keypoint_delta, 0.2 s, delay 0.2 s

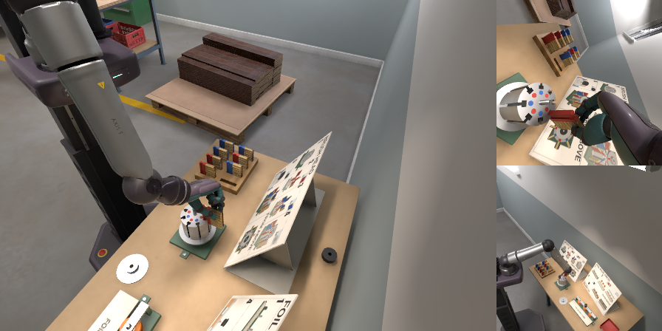R -70 610 432, 44 88 -19, 41 -1 91, 7, tips 15 36 125, 23 58 126, 6 57 125, -10 43 56, -22 42 51. Base. Camera 1625, 2 71 71, 100 -3 0

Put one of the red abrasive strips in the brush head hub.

R500522500503500506498500494t501522492i498489496m499490495r500499500l501500500
